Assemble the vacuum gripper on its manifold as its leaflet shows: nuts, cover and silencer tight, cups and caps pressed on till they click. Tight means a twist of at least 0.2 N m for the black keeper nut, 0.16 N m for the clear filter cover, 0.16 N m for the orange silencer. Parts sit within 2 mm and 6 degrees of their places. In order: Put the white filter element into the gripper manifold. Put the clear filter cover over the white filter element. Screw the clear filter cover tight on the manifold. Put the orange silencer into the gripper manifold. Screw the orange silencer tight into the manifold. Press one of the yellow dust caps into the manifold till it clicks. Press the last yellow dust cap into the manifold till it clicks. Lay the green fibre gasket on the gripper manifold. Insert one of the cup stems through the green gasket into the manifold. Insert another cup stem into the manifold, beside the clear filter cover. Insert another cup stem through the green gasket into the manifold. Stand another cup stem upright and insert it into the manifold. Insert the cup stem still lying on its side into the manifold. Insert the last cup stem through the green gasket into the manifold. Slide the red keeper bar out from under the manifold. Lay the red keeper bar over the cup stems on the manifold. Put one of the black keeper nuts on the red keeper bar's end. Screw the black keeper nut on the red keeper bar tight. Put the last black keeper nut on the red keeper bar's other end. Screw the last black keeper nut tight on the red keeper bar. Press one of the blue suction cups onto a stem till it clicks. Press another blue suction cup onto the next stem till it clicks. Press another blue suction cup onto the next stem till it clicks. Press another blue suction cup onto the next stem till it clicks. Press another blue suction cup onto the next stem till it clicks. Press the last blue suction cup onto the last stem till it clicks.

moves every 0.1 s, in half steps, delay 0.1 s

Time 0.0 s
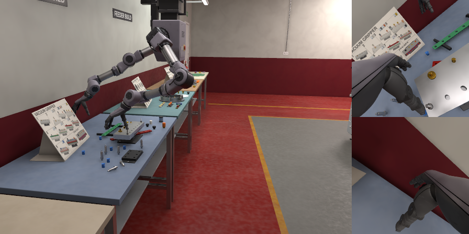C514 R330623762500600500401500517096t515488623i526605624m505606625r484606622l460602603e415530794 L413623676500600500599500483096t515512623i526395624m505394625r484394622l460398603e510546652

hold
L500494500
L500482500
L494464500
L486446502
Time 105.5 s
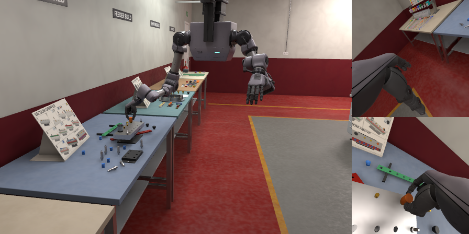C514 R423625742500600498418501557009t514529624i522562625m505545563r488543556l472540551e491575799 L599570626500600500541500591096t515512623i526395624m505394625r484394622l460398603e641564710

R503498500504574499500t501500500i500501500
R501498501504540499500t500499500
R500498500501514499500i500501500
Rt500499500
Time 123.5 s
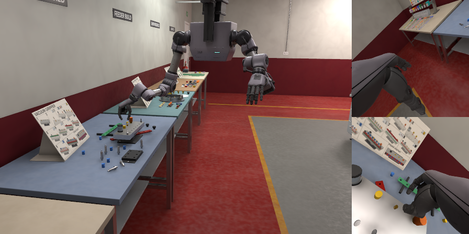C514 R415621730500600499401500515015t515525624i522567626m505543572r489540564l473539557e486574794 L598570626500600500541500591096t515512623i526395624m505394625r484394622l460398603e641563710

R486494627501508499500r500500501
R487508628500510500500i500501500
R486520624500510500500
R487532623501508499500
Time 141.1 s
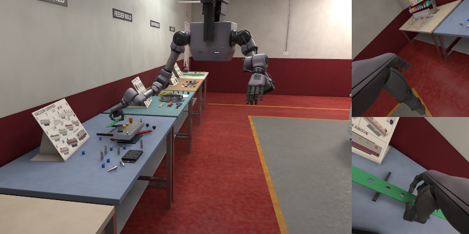C514 R398632747500600500407500536014t515526608i523565609m505544565r488542558l473539553e475570800 L599570626500600500541500591096t515512623i526395624m505394625r484394622l460398603e641563710

R559446441
R564462436
R568482432
R570498431
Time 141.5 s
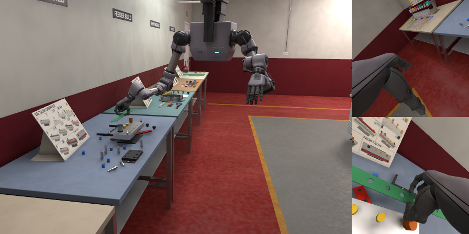C514 R411619734500600500407500536014t515526608i523565609m505544565r488542558l473539553e483573793 L598570626500600500541500591096t515512623i526395624m505394625r484394622l460398603e641563710

R574508427
R572514431
R565518438500498500500
R549520453
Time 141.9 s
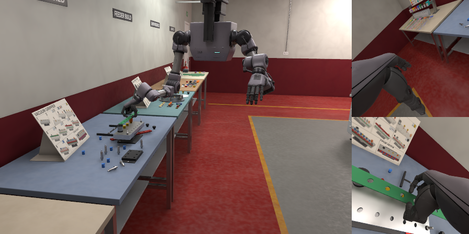C514 R426620720500600500407500536014t515526608i523565609m505544565r488542558l473539553e496575779 L599570626500600500541500591096t515512623i526395624m505394625r484394622l460398603e641564710

R529520470
R513514485
R504508496
hold
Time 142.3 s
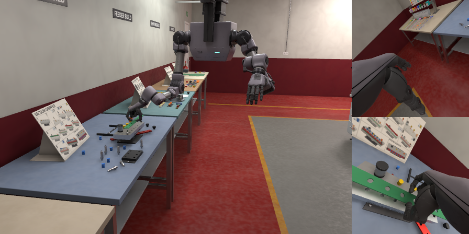C514 R433624713500600500406500535014t515526608i523565609m505544565r488542558l473539553e502575772 L599570626500600500541500591096t515512623i526395624m505394625r484394622l460398603e641563710

hold
hold
R499500499
R499502499500498500500
R499504499500496500500
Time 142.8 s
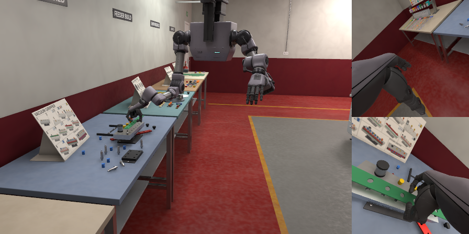C514 R433624712500600500406500535014t515526608i523565609m505544565r488542558l473539553e502575772 L599570626500600500541500591096t515512623i526395624m505394625r484394622l460398603e641563710

R500504500500494500500
hold
hold
R500502500
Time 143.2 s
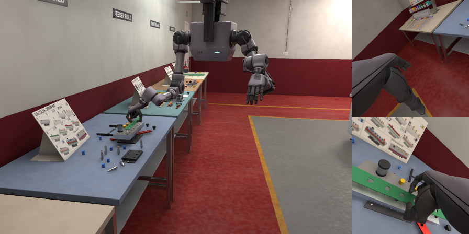C514 R433625712500600500405500532014t515526608i523565609m505544565r488542558l473539553e502575773 L599570626500600500541500591096t515512623i526395624m505394625r484394622l460398603e641563710

R500506500
R500508500
R500508500
R500510500
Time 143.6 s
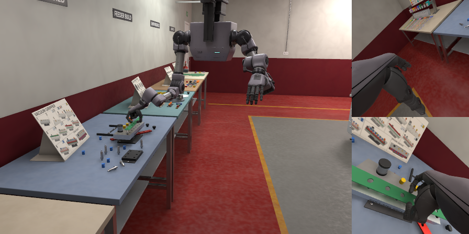C514 R433626712500600500405500532014t515526608i523565609m505544565r488542558l473539553e502575773 L599570626500600500541500591096t515512623i526395624m505394625r484394622l460398603e641563710

R500512500
R500512500
R500510500
R500510500
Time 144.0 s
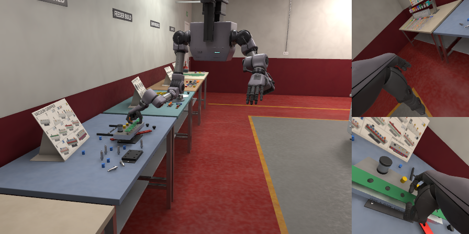C514 R433628712500600500405500532014t515526608i523565609m505544565r488542558l473539553e502575773 L599570626500600500541500591096t515512623i526395624m505394625r484394622l460398603e641563710

R500510500
R500510500
R500510500
R500510500
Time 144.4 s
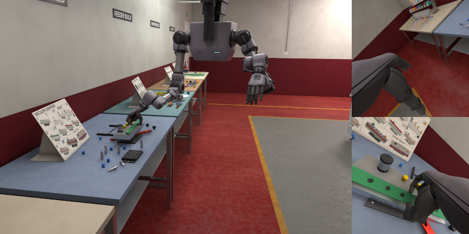C514 R433630712500600500405500532014t515526608i523565609m505544565r488542558l473539553e502575773 L599570626500600500541500591096t515512623i526395624m505394625r484394622l460398603e641563710

R500510500
R500510500
R500510500
R500510500
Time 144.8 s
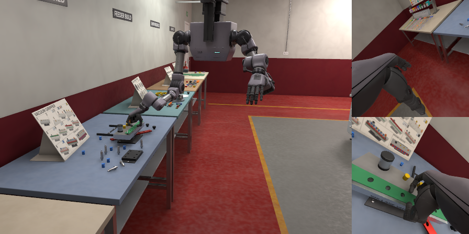C514 R433633712500600500405500532014t515526608i523565609m505544565r488542558l473539553e502575773 L599570626500600500541500591096t515512623i526395624m505394625r484394622l460398603e641563710

R500500500
hold
hold
hold
